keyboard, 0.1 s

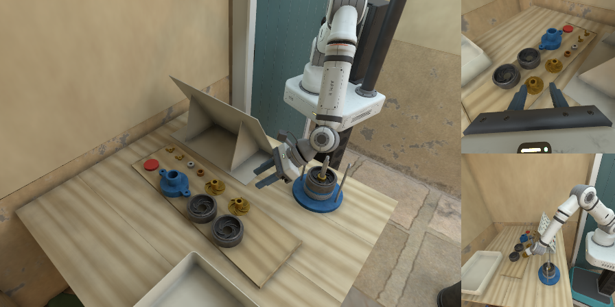R 87 654 606, -75 66 -3, -3 0 100, 46. Base. Camera 778, 0 67 74, 100 0 0

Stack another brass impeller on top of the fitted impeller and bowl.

> a15 f15 s6 e3
